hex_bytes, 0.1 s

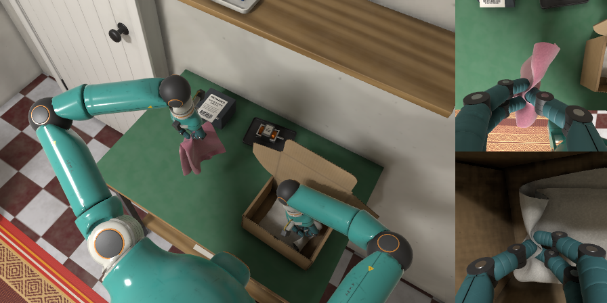R 258 1145 379, 36 91 -19, -73 40 55, 0, tips 0 -2 142, 12 11 143, -12 7 149. L -95 878 580, 10 99 14, 82 0 -57, 0, tips 0 2 144, 12 -10 146, -12 -13 144. Base. Camera 2007, 0 86 51, 100 0 0

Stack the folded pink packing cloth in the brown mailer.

7FF7FB7F5800800800FFF8007D182080081280D80083381D800800800800800800FFF800800800800800800800800800800800800
